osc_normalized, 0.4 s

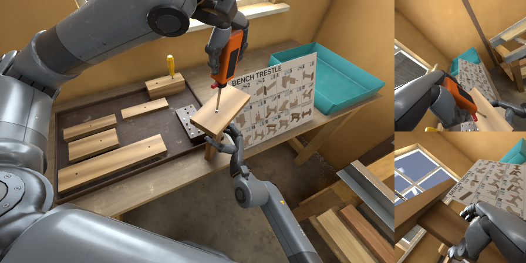R 488 64 1005, 38 93 2, 93 -38 1, 63, tips 17 8 124, 27 88 125, 6 88 125, -16 88 121. L 473 65 1275, 5 0 -100, -86 50 -4, 35, tips 17 -19 123, 26 -70 125, 6 -71 125, -14 -63 121. Base. Camera 117 21 1500, 57 17 -80, 29 -96 0

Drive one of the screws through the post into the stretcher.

[0.000, 0.000, 0.000, 0.000, 0.000, 0.000, -0.01, 0.000, 0.000, 0.000, 0.000, 0.000, 0.000, 0.000, 0.000, 0.006, 0.000, 0.000, 0.000, -0.004, -0.001, -0.012, 0.000, 0.000, 0.000, 0.58, 0.000, 0.000, 0.000, 0.000, 0.000, 0.000, 0.000, 0.000, 0.000, 0.000, 0.000, 0.000, 0.000, 0.000, 0.000]
